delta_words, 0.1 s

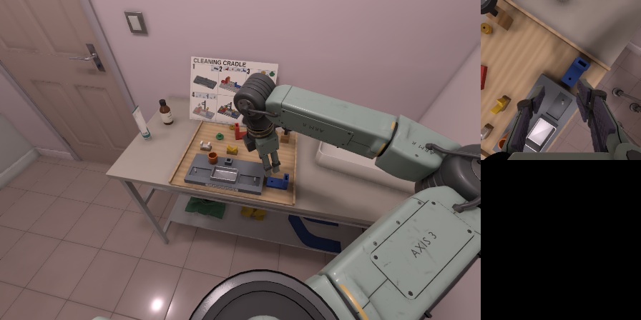R 78 465 418, 20 97 14, 38 6 -92, 54. Camera 569, 0 74 67, 100 0 0

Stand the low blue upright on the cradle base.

R right 32 down 6 near 8 tipnear 2 cw 20 tipright 5
